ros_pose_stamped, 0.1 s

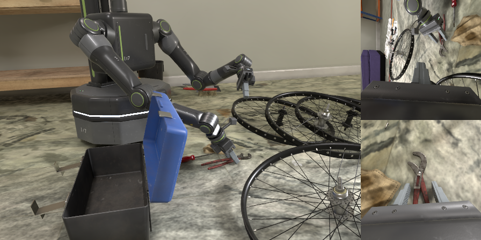R 651 7 15, 27 47 -84, 87 -50 0, 51. L 630 172 246, 41 -70 -59, -45 40 -80, 0. Camera 1094 -906 536, -58 75 -33, 80 60 -4
right_pose: {position: {x: 0.6513, y: 0.0070, z: 0.0155}, orientation: {x: -0.829, y: -0.481, z: -0.245, w: 0.142}}
right_gripper: {position: 0.0511}
left_pose: {position: {x: 0.6297, y: 0.1716, z: 0.2458}, orientation: {x: -0.315, y: 0.833, z: -0.448, w: 0.079}}
left_gripper: {position: 0.0000}

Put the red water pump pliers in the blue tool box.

right_pose: {position: {x: 0.6507, y: 0.0067, z: 0.0132}, orientation: {x: -0.830, y: -0.481, z: -0.244, w: 0.142}}
right_gripper: {position: 0.0111}
left_pose: {position: {x: 0.6301, y: 0.1711, z: 0.2460}, orientation: {x: -0.315, y: 0.834, z: -0.447, w: 0.079}}
